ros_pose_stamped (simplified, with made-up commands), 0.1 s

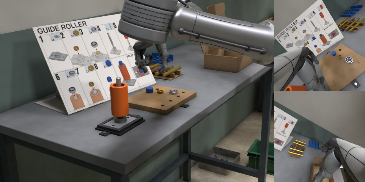R 609 -159 326, 0 0 -100, 98 -18 0, 104, tips 9 -10 133, 25 112 135, 7 113 135, -11 113 131. L 554 247 122, -11 0 -99, -99 -9 11, 30, tips 14 -18 123, 16 -81 124, 6 -47 80, -11 -43 71. Camera -243 1112 446, 67 -67 -31, -71 -70 -4
right_pose: {position: {x: 0.6095, y: -0.1594, z: 0.3256}, orientation: {x: -0.768, y: -0.640, z: 0.000, w: 0.000}}
right_gripper: {position: 0.1037}
right_thumb: {thumb_x: 0.0088, thumb_y: -0.0100, thumb_z: 0.1331}
right_index: {index_x: 0.0249, index_y: 0.1122, index_z: 0.1349}
right_middle: {middle_x: 0.0065, middle_y: 0.1127, middle_z: 0.1353}
right_ring: {ring_x: -0.0114, ring_y: 0.1131, ring_z: 0.1313}
left_pose: {position: {x: 0.5537, y: 0.2472, z: 0.1225}, orientation: {x: 0.737, y: -0.674, z: -0.040, w: 0.037}}
left_gripper: {position: 0.0296}
left_thumb: {thumb_x: 0.0143, thumb_y: -0.0181, thumb_z: 0.1227}
left_index: {index_x: 0.0165, index_y: -0.0811, index_z: 0.1236}
left_middle: {middle_x: 0.0064, middle_y: -0.0468, middle_z: 0.0803}
left_ring: {ring_x: -0.0109, ring_y: -0.0433, ring_z: 0.0712}

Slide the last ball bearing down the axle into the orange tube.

right_pose: {position: {x: 0.6095, y: -0.1595, z: 0.3253}, orientation: {x: -0.768, y: -0.640, z: 0.000, w: 0.001}}
left_pose: {position: {x: 0.5592, y: 0.1985, z: 0.1075}, orientation: {x: 0.727, y: -0.683, z: -0.050, w: 0.047}}
left_gripper: {position: 0.0276}
left_thumb: {thumb_x: 0.0143, thumb_y: -0.0201, thumb_z: 0.1227}
left_index: {index_x: 0.0165, index_y: -0.0805, index_z: 0.1234}
left_middle: {middle_x: 0.0064, middle_y: -0.0467, middle_z: 0.0802}
left_ring: {ring_x: -0.0109, ring_y: -0.0435, ring_z: 0.0710}
